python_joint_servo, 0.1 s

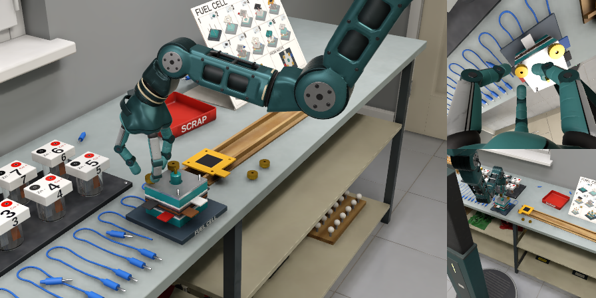R joints -18 18 84 7 -64 169, 519 156 118, -2 -1 -100, -88 -48 2, 40, tips 0 -28 152, 24 14 152, -25 14 152. Torso joints 810. Base. Camera -241 933 744, 53 -70 -48, -80 -60 0
arm.servo_j([-0.315, 0.313, 1.467, 0.129, -1.117, 2.944])
arm.gripper.move(0.040)
arm.move_thumb(0.000, -0.028, 0.152)
arm.move_index(0.024, 0.014, 0.152)
arm.move_middle(-0.025, 0.014, 0.152)
torso.move(0.810)
base.move(0.000, 0.000, 0.000)

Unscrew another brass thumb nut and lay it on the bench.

arm.servo_j([-0.312, 0.312, 1.438, 0.135, -1.089, 2.935])
arm.gripper.move(0.037)
arm.move_thumb(0.000, -0.026, 0.152)
arm.move_index(0.022, 0.013, 0.152)
arm.move_middle(-0.023, 0.013, 0.152)
